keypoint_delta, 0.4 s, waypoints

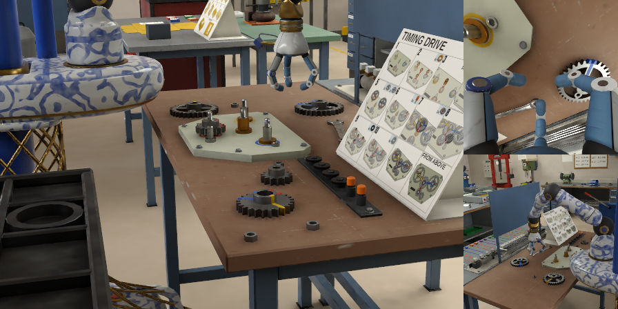R 144 371 1868, -1 100 -1, 82 1 58, 50, tips 0 -34 135, 28 17 134, -28 16 134. Base. Camera 452, -1 28 96, 100 3 0

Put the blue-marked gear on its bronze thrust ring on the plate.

R584533584500501500507499505t500500500i500500500m500500500 B500500500
